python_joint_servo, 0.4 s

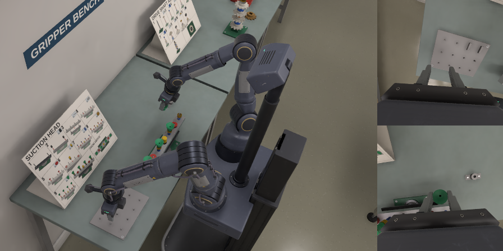R joints -36 20 -22 114 -23 43 32, 430 -145 149, 21 -1 -98, -4 -100 0, 35. L joints 6 10 -27 108 -16 54 -15, 347 428 134, 0 0 -100, 17 -98 0, 45. Torso joints 539. Base. Camera -67 1016 1571, 19 -60 -77, -90 -43 12
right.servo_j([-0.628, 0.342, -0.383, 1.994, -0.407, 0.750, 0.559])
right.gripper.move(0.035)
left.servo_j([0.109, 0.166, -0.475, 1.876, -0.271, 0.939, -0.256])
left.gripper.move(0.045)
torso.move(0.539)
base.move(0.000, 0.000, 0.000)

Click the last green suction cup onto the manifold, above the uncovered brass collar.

right.servo_j([-0.743, 0.117, -0.385, 2.196, -0.506, 0.829, 0.705])
right.gripper.move(0.025)
left.servo_j([0.109, 0.168, -0.475, 1.875, -0.271, 0.938, -0.255])
